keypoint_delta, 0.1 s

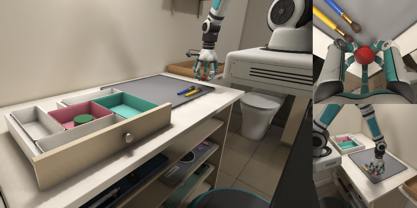R 267 232 970, 0 100 1, 79 0 61, 51, tips 0 -34 146, 31 -10 146, 19 27 146, -20 27 146, -33 -11 146. Base. Camera 1103, 1 38 93, 100 -4 0

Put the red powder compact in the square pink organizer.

R484473485512499509489499491t500510497i486505495m491488495r509487494l515505495 B500500500
